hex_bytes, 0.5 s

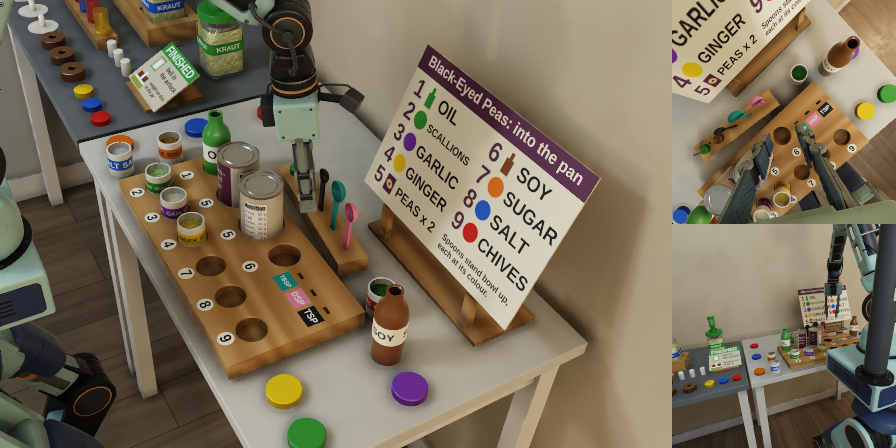R -4 757 953, 12 99 1, 3 0 -100, 42. Base. Camera 951, 3 65 76, 100 -5 0

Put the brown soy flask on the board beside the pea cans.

B4DC9588184F723499B23800800800
